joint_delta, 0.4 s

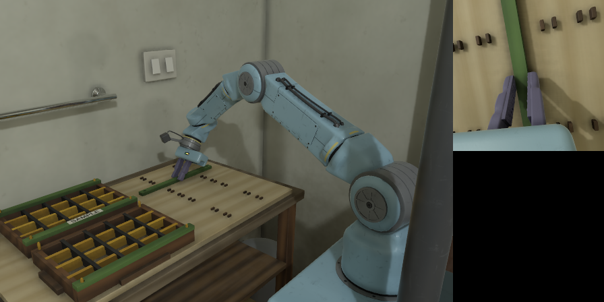R joints 11 60 -1 65 -116 -83 -98, 702 -13 31, -1 61 -79, 100 2 0, 17. Torso joints 520. Base. Camera -173 700 500, 64 -69 -33, -73 -68 -1

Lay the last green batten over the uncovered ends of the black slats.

R500496500500500497503483 B500500500
